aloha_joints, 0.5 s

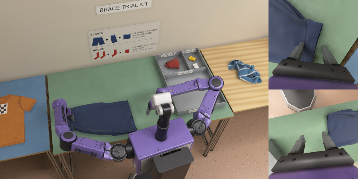R joints 126 49 65 136 89 74 -115, 341 -81 132, 3 24 -97, 11 96 24, 59. L joints 107 63 54 72 -45 -88 23, 542 480 23, -1 -9 -100, 10 99 -10, 64. Torso joints 675. Base. Camera -582 402 1770, 56 -21 -80, -34 -94 1
[1.872, 1.105, 0.946, 1.257, -0.778, -1.531, 0.394, 0.68, 2.194, 0.857, 1.138, 2.369, 1.556, 1.291, -2.009, 0.63, 0.675, 0.000, 0.000, 0.000]

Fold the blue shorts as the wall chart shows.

[1.862, 1.103, 0.943, 1.256, -0.783, -1.514, 0.386, 0.68, 2.194, 0.857, 1.138, 2.369, 1.556, 1.291, -2.009, 0.63, 0.675, 0.000, 0.000, 0.000]
